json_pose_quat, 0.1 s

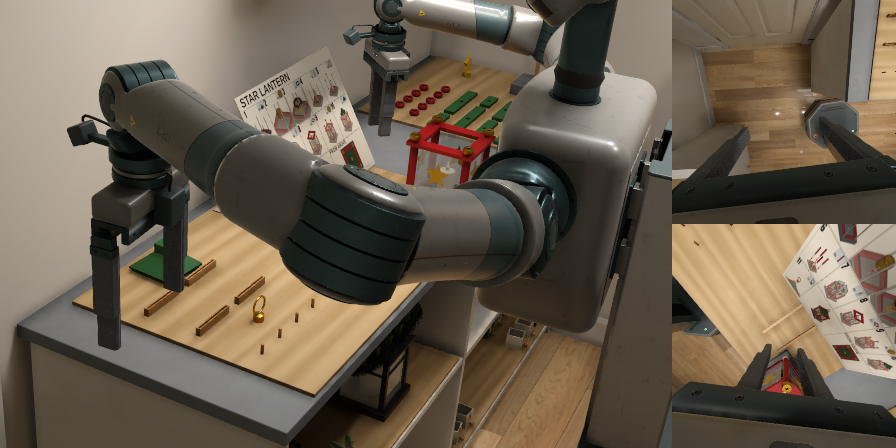R 508 -566 231, 0 0 -100, 67 -74 0, 46. L 426 476 392, 0 0 -100, 0 -100 0, 128. Base. Camera -131 1378 1068, 31 -83 -47, -92 -38 8
{"right": {"position": [0.508, -0.566, 0.231], "rotation": [0.000, 0.934, 0.358, -0.001], "gripper": 0.046}, "left": {"position": [0.426, 0.476, 0.392], "rotation": [0.000, -1.000, 0.000, 0.001], "gripper": 0.128}, "base": [0.000, 0.000, 0.000]}

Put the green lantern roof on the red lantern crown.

{"right": {"position": [0.535, -0.490, 0.228], "rotation": [0.000, 0.893, 0.450, -0.001]}, "left": {"position": [0.426, 0.476, 0.391]}}
